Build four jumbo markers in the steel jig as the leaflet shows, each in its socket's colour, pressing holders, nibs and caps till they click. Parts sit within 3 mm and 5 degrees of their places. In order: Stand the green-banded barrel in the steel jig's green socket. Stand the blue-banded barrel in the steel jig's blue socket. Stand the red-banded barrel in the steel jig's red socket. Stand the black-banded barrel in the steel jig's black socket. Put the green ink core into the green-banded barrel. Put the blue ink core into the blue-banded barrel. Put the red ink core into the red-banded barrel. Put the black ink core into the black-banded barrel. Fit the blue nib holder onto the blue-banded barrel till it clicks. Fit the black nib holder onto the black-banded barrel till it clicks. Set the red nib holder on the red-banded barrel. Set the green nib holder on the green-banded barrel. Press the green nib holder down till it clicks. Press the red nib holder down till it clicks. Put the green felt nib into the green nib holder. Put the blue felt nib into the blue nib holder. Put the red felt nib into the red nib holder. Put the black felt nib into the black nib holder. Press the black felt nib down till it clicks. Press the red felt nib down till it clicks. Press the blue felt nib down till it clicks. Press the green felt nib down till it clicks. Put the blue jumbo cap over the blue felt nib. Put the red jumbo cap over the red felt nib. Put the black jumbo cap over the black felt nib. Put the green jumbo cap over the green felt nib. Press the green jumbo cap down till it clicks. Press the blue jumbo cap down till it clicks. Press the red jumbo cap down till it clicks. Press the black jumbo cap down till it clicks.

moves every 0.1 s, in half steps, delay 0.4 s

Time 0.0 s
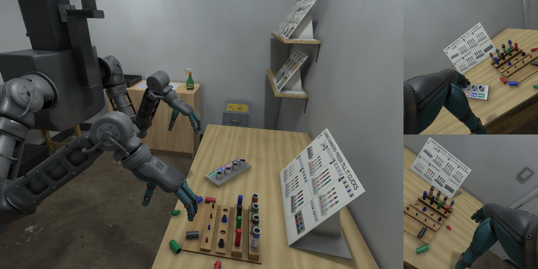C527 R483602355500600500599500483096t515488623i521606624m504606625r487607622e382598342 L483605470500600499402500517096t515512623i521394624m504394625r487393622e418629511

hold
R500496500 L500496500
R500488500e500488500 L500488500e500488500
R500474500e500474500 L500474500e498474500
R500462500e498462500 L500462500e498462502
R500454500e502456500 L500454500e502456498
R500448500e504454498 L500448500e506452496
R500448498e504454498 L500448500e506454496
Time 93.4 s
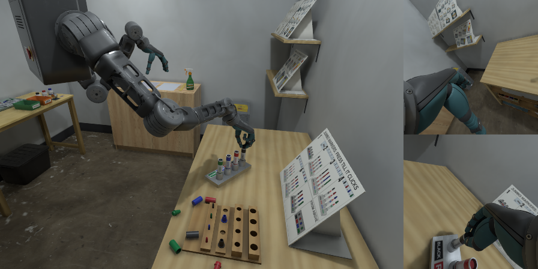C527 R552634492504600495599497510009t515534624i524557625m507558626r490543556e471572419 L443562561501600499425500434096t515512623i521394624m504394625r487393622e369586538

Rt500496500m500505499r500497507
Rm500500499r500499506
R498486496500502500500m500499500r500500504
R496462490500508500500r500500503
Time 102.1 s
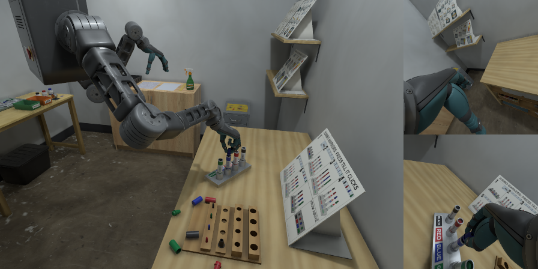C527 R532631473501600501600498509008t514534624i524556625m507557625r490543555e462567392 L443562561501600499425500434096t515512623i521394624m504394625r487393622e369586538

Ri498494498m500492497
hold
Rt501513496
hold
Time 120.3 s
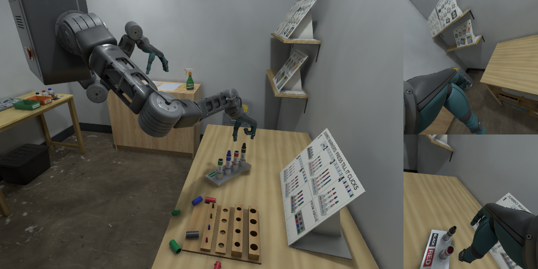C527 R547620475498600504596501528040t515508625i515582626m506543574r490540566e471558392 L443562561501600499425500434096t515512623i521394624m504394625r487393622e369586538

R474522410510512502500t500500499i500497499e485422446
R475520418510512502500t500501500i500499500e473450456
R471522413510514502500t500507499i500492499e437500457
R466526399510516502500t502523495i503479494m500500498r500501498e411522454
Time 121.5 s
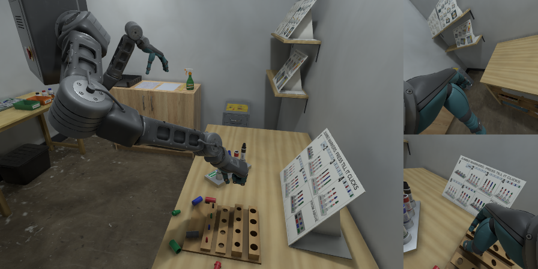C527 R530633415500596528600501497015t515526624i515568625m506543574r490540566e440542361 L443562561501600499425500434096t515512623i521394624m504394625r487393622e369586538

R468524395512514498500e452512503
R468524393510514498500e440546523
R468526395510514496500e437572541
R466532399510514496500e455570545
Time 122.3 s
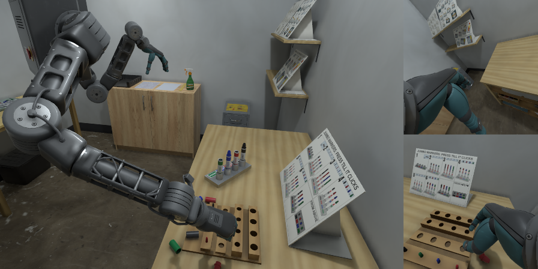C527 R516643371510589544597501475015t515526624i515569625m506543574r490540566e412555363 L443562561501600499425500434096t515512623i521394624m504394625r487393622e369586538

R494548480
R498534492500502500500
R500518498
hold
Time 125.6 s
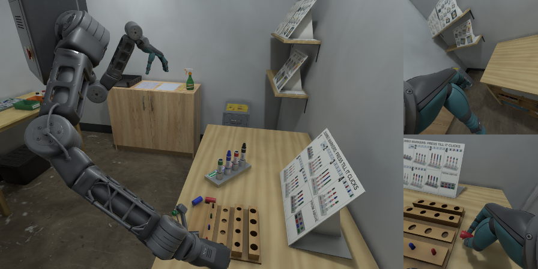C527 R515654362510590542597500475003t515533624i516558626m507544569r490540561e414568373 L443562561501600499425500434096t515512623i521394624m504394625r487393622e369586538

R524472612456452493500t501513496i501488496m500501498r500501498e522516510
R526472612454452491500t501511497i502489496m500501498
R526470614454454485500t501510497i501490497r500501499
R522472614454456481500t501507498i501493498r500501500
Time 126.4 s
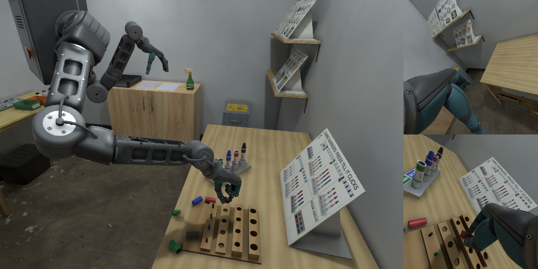C527 R525638409509598482589500546004t516533624i516558626m507545563r490543556e423562368 L443562561501600500425500434096t515512623i521394624m504394625r487393622e369586538

R520476610463474467500
R520476610465478465500
R522476610467482465500
R520478610469486465500t501508498i501492497r500500501
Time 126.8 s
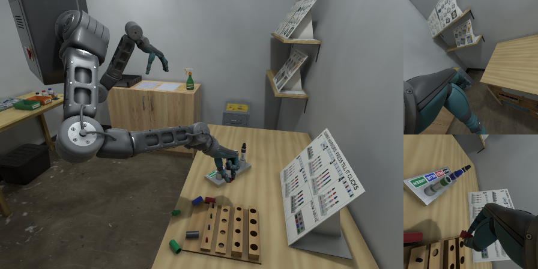C527 R530633429532586461577501564004t516532624i516558626m507545565r490542557e427569375 L443562561501600500425500434096t515512623i521394624m504394625r487393622e369586538

R522480608471492467500t501507498
R522482608473494470500i501493498
R524488608474496472500
R522500600478498474500
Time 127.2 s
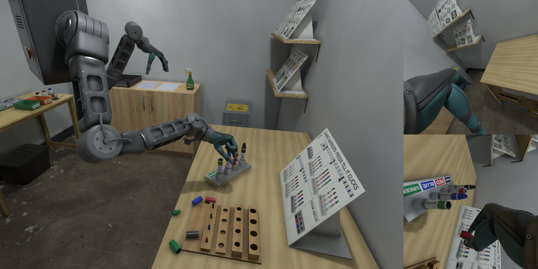C527 R535627452557564449566500575004t516532624i516558626m507545565r490543557e431580389 L443562561501600500425500434096t515512623i521394624m504394625r487393622e369586538

R517520578482500480500
R509536552488500486500i501492497
R506538524492500492500
R502532508496498496500i501493498
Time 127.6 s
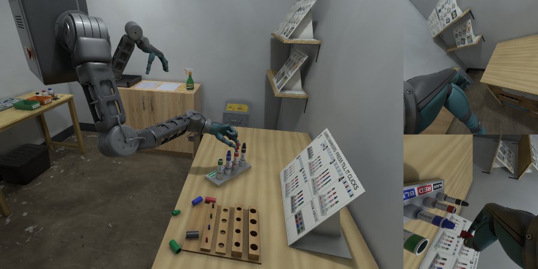C527 R540623477572536440564501577004t516532624i516558626m507545565r490543558e438589414 L443562561501600500425500434096t515512623i521394624m504394625r487393622e369586538

R500518500
hold
hold
hold
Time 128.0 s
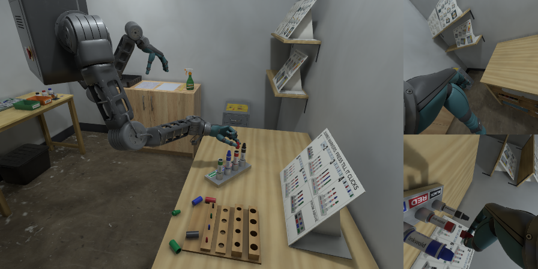C527 R542628484574527438564501577004t516532624i516558625m507545565r490543558e440590423 L443562561501600500425500434096t515512623i521394624m504394625r487393622e369586538

hold
R500504502502500500500
R498506502504500500500
R498506502
R500506500
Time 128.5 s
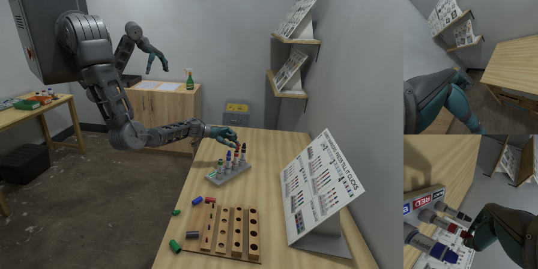C527 R542630484575527439563501577004t516532624i516558626m507545565r490543558e440590423 L443562561501600499425500434096t515512623i521394624m504394625r487393622e369586538

R500508500
R500508502
R500508500
R500506500
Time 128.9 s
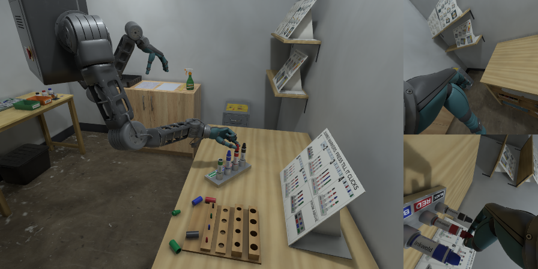C527 R542631484574528439563500577004t516532624i516558626m507545565r490543558e440590424 L443562561501600499425500434096t515512623i521394624m504394625r487393622e369586538

hold
hold
hold
hold
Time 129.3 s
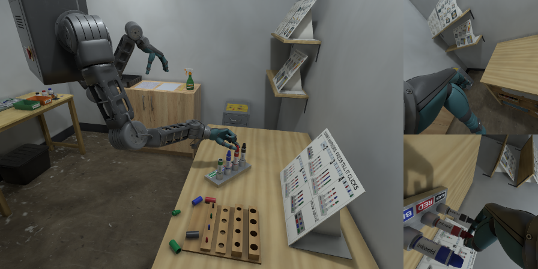C527 R542632485575528439563499577004t516532624i516558626m507545565r490543558e440590424 L443562561501600499425500434096t515512623i521394624m504394625r487393622e369586538

hold
Rt501504499i501496499
Rt501500500i500499500
Rt500498500i500502500
Rt500496500i499504500
Rt500492500i499510499m500500502r500499502
Rt500494500m500498504r500499504
Rt500498500i500505500m500500503r500499505
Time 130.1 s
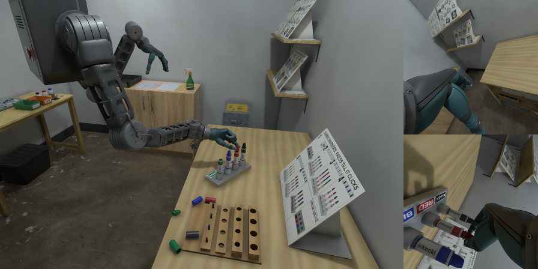C527 R542633485575528439563499577005t515532624i516559626m507545565r490543558e440590424 L443562561501600499425500434096t515512623i521394624m504394625r487393622e369586538

Ri500501500m500498504r500499505
R500484500502502500500m500499504
R500456500502506502500r500499502
R488442486508518508500m499500502
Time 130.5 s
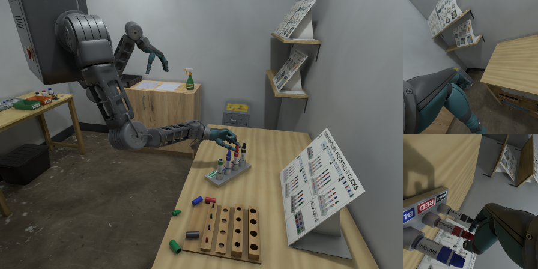C527 R541633484574528439563500577016t515525624i515567625m507544567r490542560e440590424 L443562561501600499425500434096t515512623i521394624m504394625r487393622e369586538

R467450461520536518500m499500502r500500501e472508502
R447474437532548527500m500501502
R439498427540550529500e458508489
R435516421546542529500m500501501e457502463
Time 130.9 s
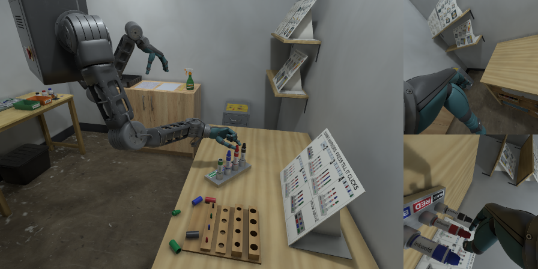C527 R541629484573529438565499576015t515525624i515569625m507542571r490541565e439591424 L443562561501600499425500434096t515512623i521394624m504394625r487393622e369586538

R433524417552532529500e441498441
R429530413555516531500
R429532415559498531500
R437528419556480529500
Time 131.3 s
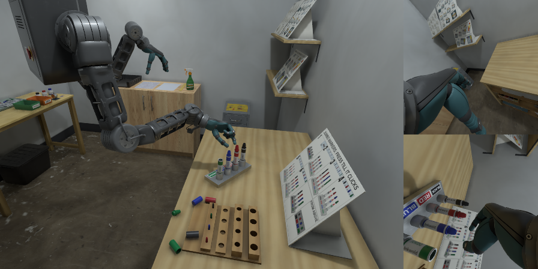C527 R530624471542557430586499551016t515525624i515569625m507543574r490540566e430592420 L443562561501600499425500434096t515512623i521394624m504394625r487393622e369586538

R447524427548468527500
R453520439542460525500
R461518449534458525500
R465518453528456524500e538400385
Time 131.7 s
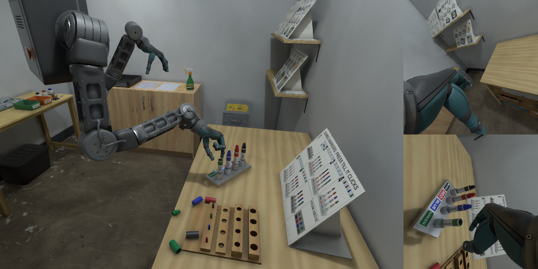C527 R514632454521588457589501545016t515525624i515569625m506543574r490541566e413587400 L443562561501600499425500434096t515512623i521394624m504394625r487393622e369586538

R471516459524456524500e560396403
R475516462520456522500e567402425
R477516462516456522500e553436459
R475520460514450526500e542472487
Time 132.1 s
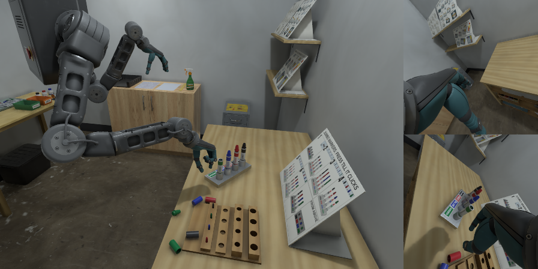C527 R505636444513598484576501565016t515525624i515569625m506543574r490541566e412574379 L443562561501600499425500434096t515512623i521394624m504394625r487393622e369586538

R471522461514442528500e546494503
R473520464511436530500
R473522466507436530500
R473526470503434530500
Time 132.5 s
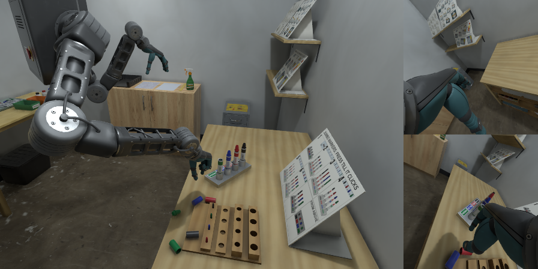C527 R498639434496600501548501588016t515525624i515569625m506543574r490541566e425555364 L443562561501600499425500434096t515512623i521394624m504394625r487393622e369586538

R473528470500434528500
R475532470496434526500
R474538472492434524500
R478544480490434522500
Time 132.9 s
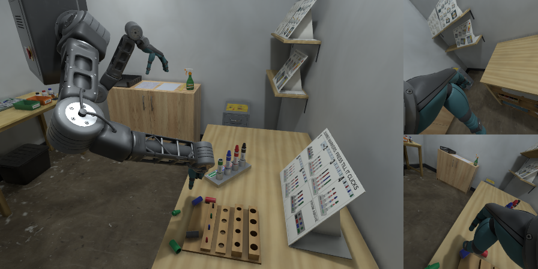C527 R492643428478597502510500599016t515525624i515569625m506543574r490541566e434555366 L443562561501600499425500434096t515512623i521394624m504394625r487393622e369586538

R484548486490440520500
R492542494492458512500e539530557
R496532498494480506500e521518536
R500518498
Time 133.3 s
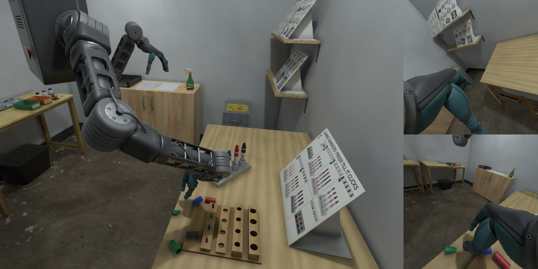C527 R485650421463592486463499593016t515525624i515569625m506543574r490541566e450558374 L443562561501600500425500434096t515512623i521394624m504394625r487393622e369586538

R500508500498498500500
hold
hold
hold
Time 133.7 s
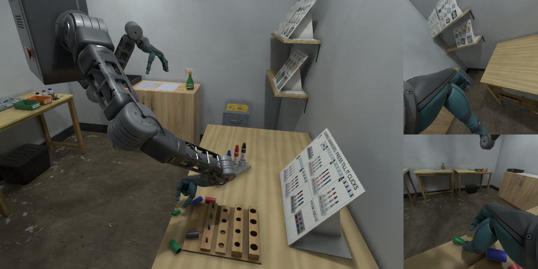C527 R483658419461587470436498577016t515525624i515569625m506543574r490541566e458565386 L443562561501600500425500434096t515512623i521394624m504394625r487393622e369586538

R498506494
R494512490
R490516488
R490518490
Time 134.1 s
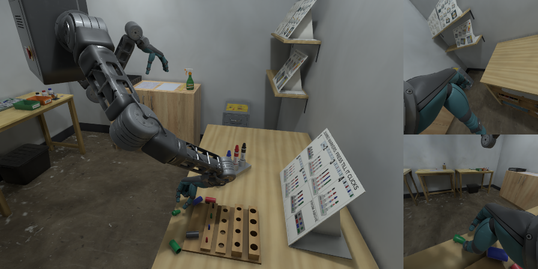C527 R483659419461587469436499577016t515525624i515569625m506543574r490541566e458565386 L443562561501600499425500434096t515512623i521394624m504394625r487393622e369586538

R490520492
R488520492
R490516494
R494512494t500505500i500495500
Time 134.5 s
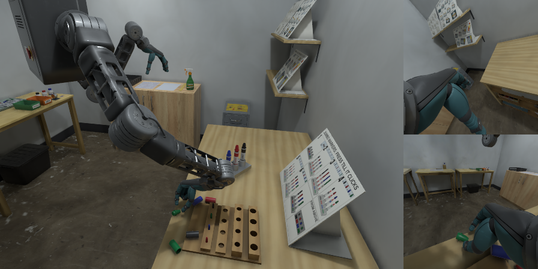C527 R482661417461587469436499577016t515525624i515569625m506543574r490541566e457565386 L443562561501600499425500434096t515512623i521394624m504394625r487393622e369586538

hold
Ri500495500
Rt499504500i500495500
Rt499504500i501495500
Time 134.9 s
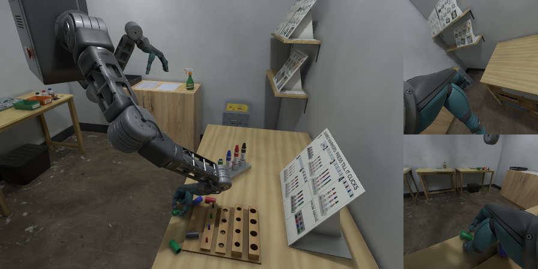C527 R480665415461587469436499577015t515526624i515569625m506543574r490541566e456567387 L443562561501600499425500434096t515512623i521394624m504394625r487393622e369586538

Rt499505500i501494500
Rt499505500i501494500
Rt499503499i500497499
Rt499509497i501493497m500500499r500500499
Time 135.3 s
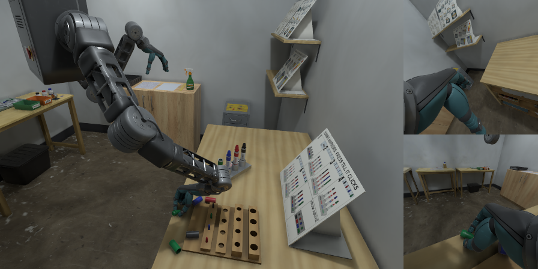C527 R480665415461587469436499577007t516531625i515561626m506543574r490541566e456567387 L443562561501600499425500434096t515512623i521394624m504394625r487393622e369586538

Rt500514495i502488495m500500497r500500497
R498496502t500516494i502487495
R498470502502502498500t500516495m500500497r500500497
R502442502504504494500t500511497i501491497m500500497r500500497
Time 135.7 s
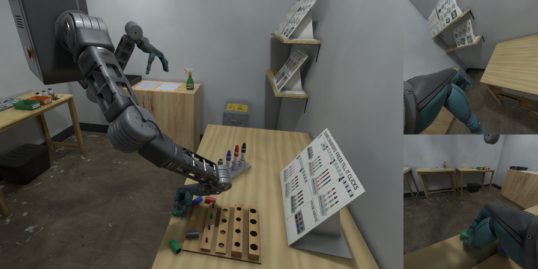C527 R480665415461587469436499577005t516531625i516558625m506544574r490541566e456567387 L443562561501600499425500434096t515512623i521394624m504394625r487393622e369586538

R516424512514512480500t501509498i501492498m500500497
R528420528525520466500t502511497i502491497m500500497r500500497e481414420
R535426545531526457500t502513496i502489496m500500497e473416426
R541436555531530449500t501514496i502487496m500500497r500501497e449442439
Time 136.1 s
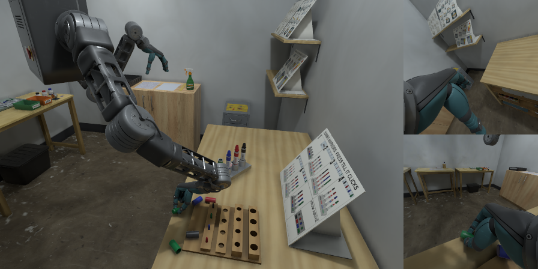C527 R480661416462587470437499577003t515533624i516558625m506544571r490541562e456566385 L443562561501600500425500434096t515512623i521394624m504394625r487393622e369586538

R543446559531532443500t501515495i502487495m500500497e423474451
R541454557529532440500m500500497r500501498
R543460553523532438500i502486495m500501498r500501498
R543464553519532436500m500501498r500501499
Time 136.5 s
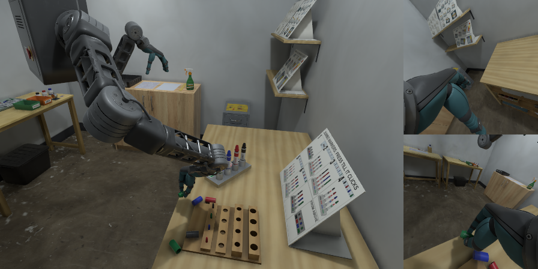C527 R486646423483598490449500586003t516533624i516558625m506544567r490541559e452550370 L443562561501600499425500434096t515512623i521394624m504394625r487393622e369586538

R543466555517530434500
R543466557513530434500
R541468557509530438500
R537470555507526444500
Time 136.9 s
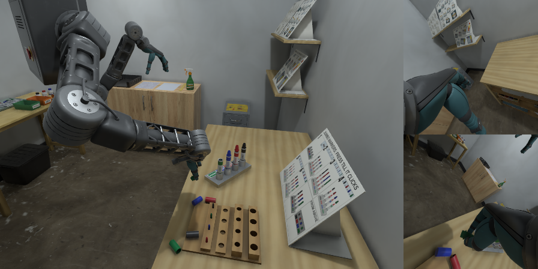C527 R497637435525597507470501595003t516533624i516558625m507545563r490542556e435548362 L443562561501600499425500434096t515512623i521394624m504394625r487393622e369586538

R537476555505524448500e409606586
R545478561501526446500e416614619
R553482569497526444500e423614651
R547502565495524450500e441594657
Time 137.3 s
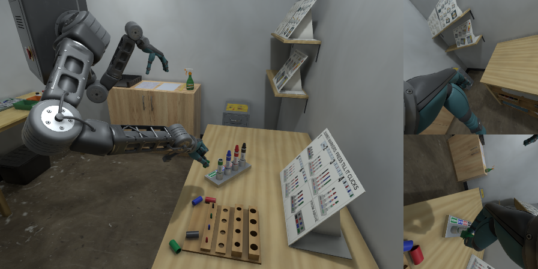C527 R508628448569573504493501600003t516533624i516558625m507545562r490543556e415561367 L443562561501600499425500434096t515512623i521394624m504394625r487393622e369586538

R535526553495518462500e462564639
R517536532496512476500e480536590
R506534514t502514496e493516542
R500522502t502512497i502488496
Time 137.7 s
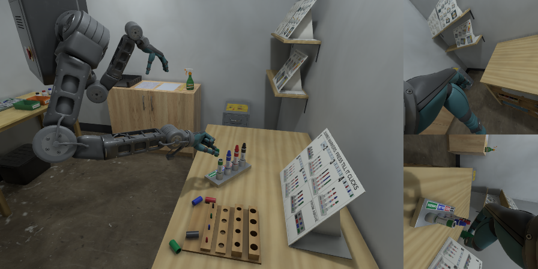C527 R518623459589546491509500600003t516533624i516558625m507545562r490543556e402579386 L443562561501600500425500434096t515512623i521394624m504394625r487393622e369586538

Rt502507498i501493498
R500502500500500500500t501506498i501494498m500500501
Rm500500502r500500501
hold
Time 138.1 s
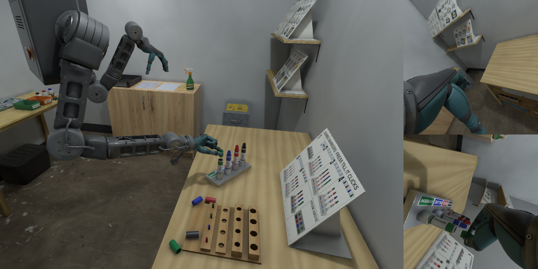C527 R522629465593532484517500599004t516533624i516558625m507545562r490543556e397588406 L443562561501600500425500434096t515512623i521394624m504394625r487393622e369586538

Rr500500501
hold
hold
R498504502500500496500
R496510504500500492500
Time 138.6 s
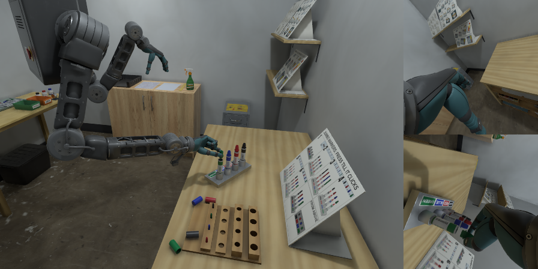C527 R522629465593532484517500599004t517532624i516559625m507545564r490543557e397588406 L443562561501600499425500434096t515512623i521394624m504394625r487393622e369586538

R496512504
R500510502500500496500
R502510500
R500510500
R500508500
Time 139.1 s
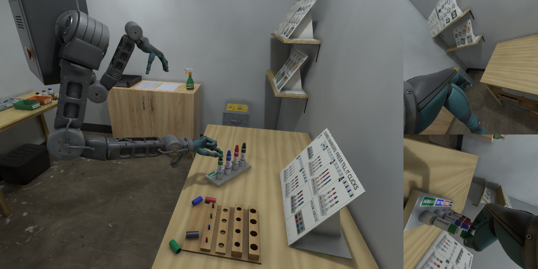C527 R521631466594529484517499599004t517532624i516559625m507545564r490543557e397588407 L443562561501600499425500434096t515512623i521394624m504394625r487393622e369586538

R500506500
hold
hold
hold
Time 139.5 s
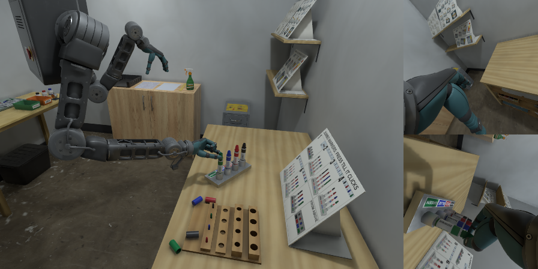C527 R521632466595528484517499599004t516532624i516559625m507545564r490543557e397588408 L443562561501600499425500434096t515512623i521394624m504394625r487393622e369586538

hold
hold
Rt501503499i501497499
Rt501500500i500499500
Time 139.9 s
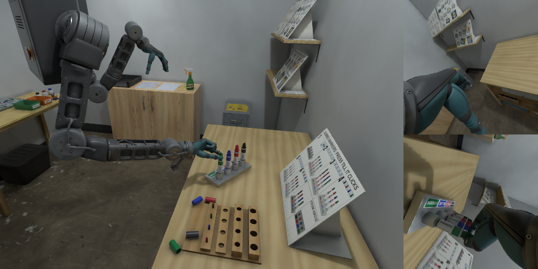C527 R521633466595528484517499599004t516532624i516559625m507545564r490543557e398588408 L443562561501600499425500434096t515512623i521394624m504394625r487393622e369586538

Rt500498500i500502500
Rt500496500i499504500
Rt500493500i499509500m500500502r500499502
Rt500495500m500498504r500499505
Rm500499503r500498506
Ri500501500m500498505r500499505
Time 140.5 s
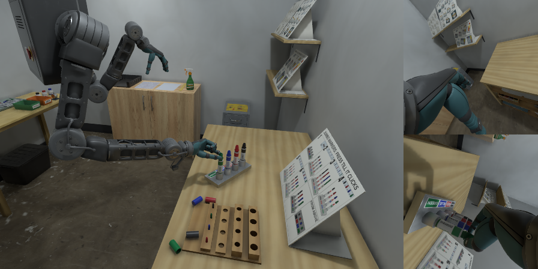C527 R521633466595528484517499599007t515531624i516560626m507545564r490543557e398588408 L443562561501600499425500434096t515512623i521394624m504394625r487393622e369586538

R500494500r500499504
R500484500m500499504
R500472500
R500460500
